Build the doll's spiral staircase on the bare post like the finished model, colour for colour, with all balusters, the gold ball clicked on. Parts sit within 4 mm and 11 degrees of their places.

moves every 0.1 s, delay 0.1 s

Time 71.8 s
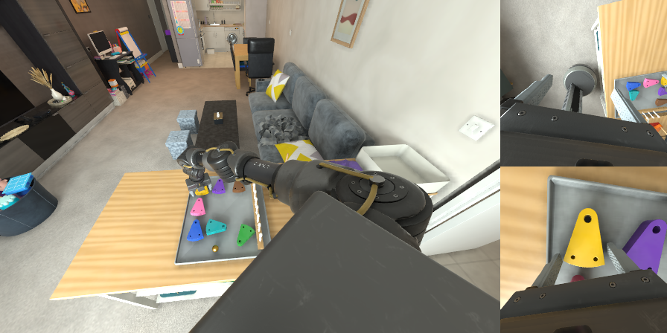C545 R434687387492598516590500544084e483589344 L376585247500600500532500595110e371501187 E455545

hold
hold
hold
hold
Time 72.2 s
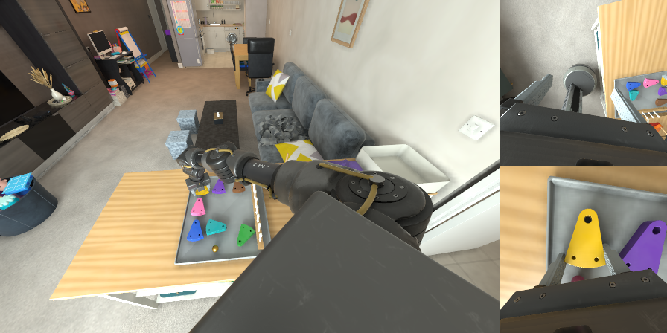C545 R434687387492598516590500544067e482589343 L376585247500600500532500595110e371501187 E455545

hold
R501486500
R505472500500499500500
R520464503500494500500
R538466505499488500500
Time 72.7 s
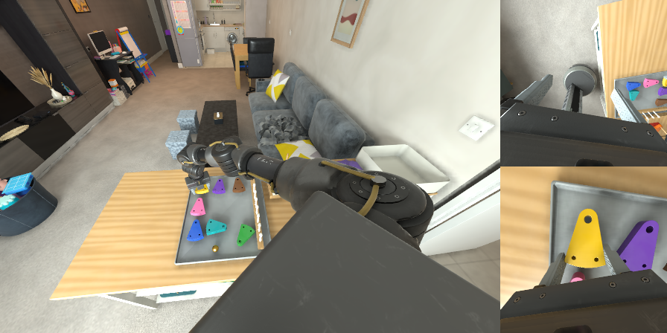C545 R435682387492598516590500544067e488585350 L376585247500600500532500595110e372501187 E455545

R552465508499483500500
R558465509499481500500
R561466508499480500500
R561466508500480500500
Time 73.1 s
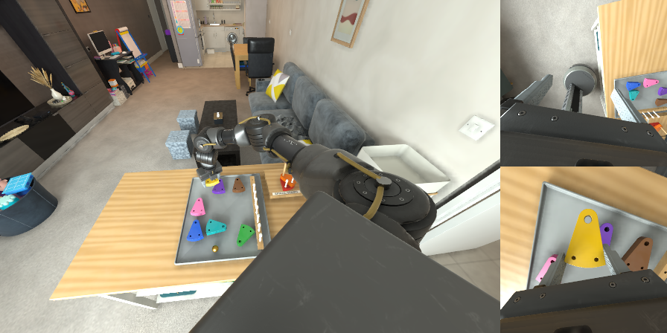C545 R452668390489598514578500562067e514576367 L376585247500600500532500595110e371501186 E455545

R559466507500480500500
R560466507499480500500
R561465508499480499500e563472502
R561467508500480499500e558472498
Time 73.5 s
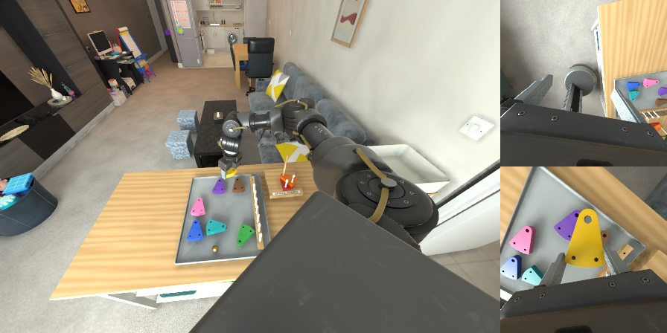C545 R477654393485598510558500581067e543566373 L376585247500600500532500595110e371501186 E455545

R561467508500480500500e559475493
R561467507499481500500
R561465508499481500500
R560466508500480499500
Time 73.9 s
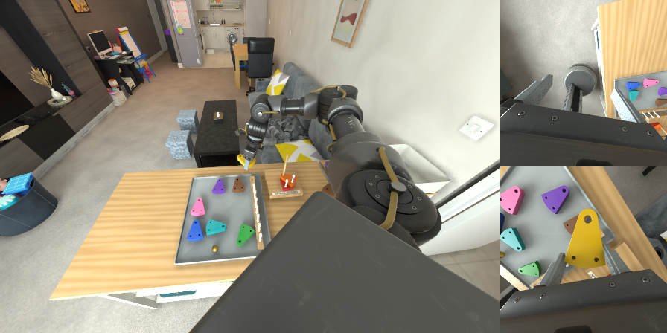C545 R501640396483598506533500594067e567556370 L376585247500600500532500595110e371501186 E455545

R560469508500480499500
R562473508500480499500
R564482509500479500500
R567491509500478500500
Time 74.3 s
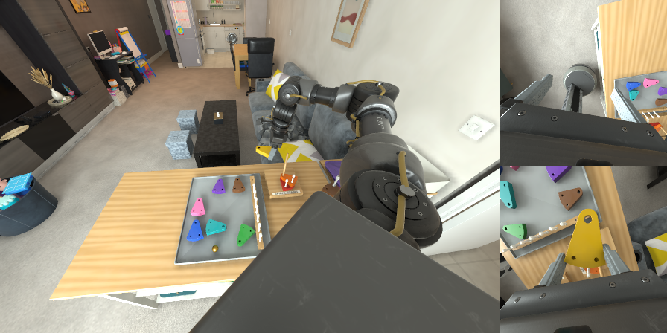C545 R526627400482598501505500600067e586552363 L376584247500600500532500595110e371501186 E455545

R564500508500479500500
R556506507500482499500
R543509506500486499500
R529508505501490499500
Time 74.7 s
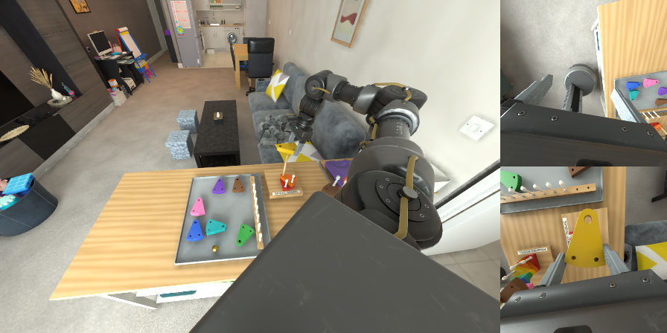C545 R554627403483598495474500597067e597552356 L376584247500600500532500595110e371501186 E455545

R515505502
R505502500500498500500
hold
hold
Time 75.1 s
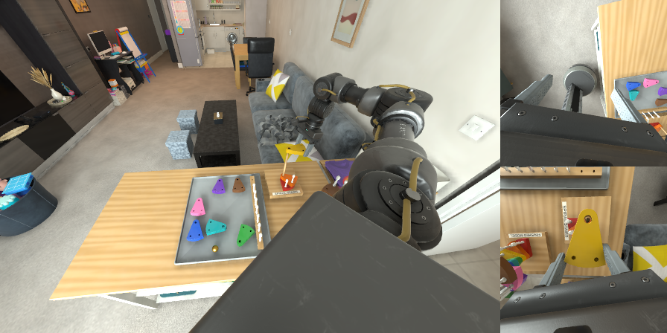C545 R560628404483598494468500595067e599553355 L376584247500600500532500595110e371501186 E455545

hold
R500504500500502500500
R500507499500503500500
R500509498
R500509499
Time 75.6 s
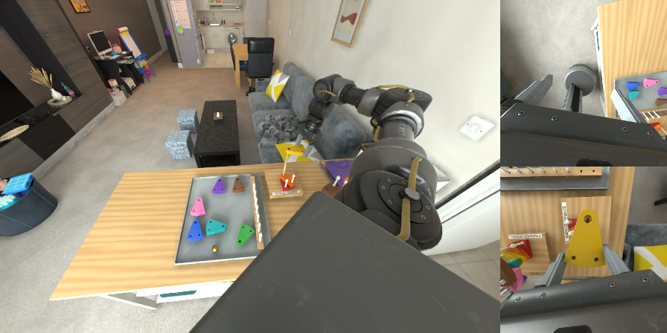C545 R560630404483598494470500595067e599553355 L376584247500600500532500595110e371501186 E455545

R500509499
R500507500
R500504500
hold
